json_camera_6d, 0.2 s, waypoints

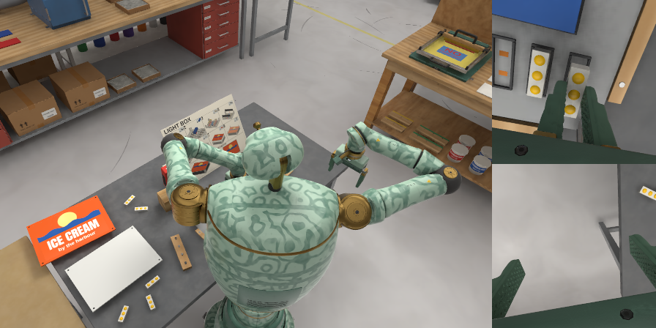R 377 45 1344, -5 68 73, -75 -50 42, 110. L -42 140 1586, -6 68 73, -70 -55 46, 17. Base. Camera 1305, 5 -68 -73
{"right": {"position": [0.377, 0.045, 1.344], "rotation": [-0.654, 0.527, -0.542, -0.754, -0.504, 0.420], "gripper": 0.110}, "left": {"position": [-0.042, 0.140, 1.586], "rotation": [-0.710, 0.486, -0.510, -0.702, -0.546, 0.457], "gripper": 0.017}, "base": [0.000, 0.000, 0.000]}

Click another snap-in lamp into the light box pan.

{"right": {"position": [0.376, 0.045, 1.344], "rotation": [-0.654, 0.527, -0.542, -0.754, -0.504, 0.420], "gripper": 0.110}, "left": {"position": [-0.044, 0.151, 1.597], "rotation": [-0.716, 0.480, -0.507, -0.696, -0.550, 0.462], "gripper": 0.000}, "base": [0.000, 0.000, 0.000]}
